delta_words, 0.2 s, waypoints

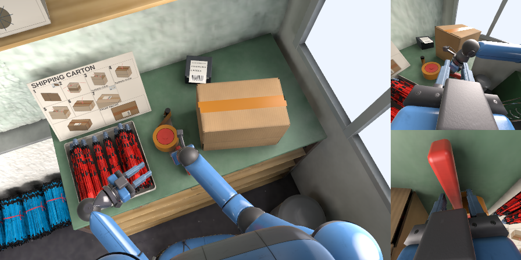R -65 1389 449, -19 91 38, -90 0 -45, 50. L -178 1168 312, 75 18 64, 65 0 -76, 30. Base. Camera 1416, 0 93 37, 100 0 0

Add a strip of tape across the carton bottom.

R left 1 away 1 L right 0 B500500500
